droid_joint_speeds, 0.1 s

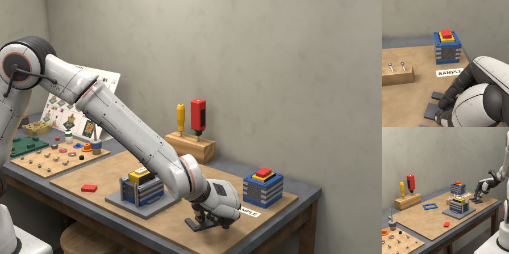R joints 59 24 109 50 55 -81, 504 -360 837, 23 48 -85, 88 -48 -3, 0, tips 22 54 177, 24 82 179, 9 62 92, -14 58 82, -30 58 74. Torso joints 407. Base. Camera -407 -1050 1496, 73 59 -33, 62 -78 -2

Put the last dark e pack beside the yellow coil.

[-0.02, -0.06, 0.01, -0.12, 0.13, -0.03, 1.00, -0.009, -0.040, 0.012, -0.015, 0.027, 0.011, 0.000, 0.000, 0.000, -0.002, 0.015, -0.005, -0.003, 0.006, -0.010, 0.000, 0.000, 0.000, 0.00]
